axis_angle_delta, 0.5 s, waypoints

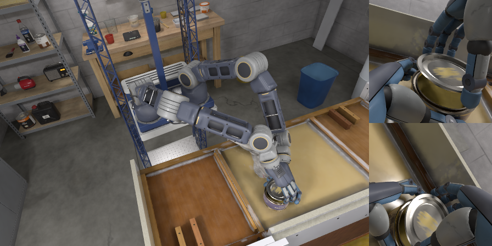R 857 179 1060, -9 3 -100, 97 21 -8, 81, tips 6 3 106, 25 94 99, 2 101 97, -17 94 96. L 856 181 1012, 31 -84 -44, -94 -34 0, 81, tips 22 2 105, 26 -98 96, 3 -110 91, -11 -111 88. Camera 1175 -213 1842, -70 19 -69, 37 92 -12

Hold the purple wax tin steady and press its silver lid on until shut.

right position: -0.1 -0.2 -1.7; rotation: 0.19 -0.88 -0.45 0.2; gripper: 8.0; thumb: -0.1 0.3 0.0; index: 0.0 -0.1 0.1; middle: 0.1 -0.1 0.1; ring: 0.1 -0.1 0.0
left position: 0.0 0.1 0.0; rotation: -0.28 -0.17 -0.94 0.2; gripper: 7.9; thumb: 0.1 -0.4 0.1; index: 0.0 0.3 0.1; middle: 0.0 0.0 0.0; ring: 0.0 0.0 0.1
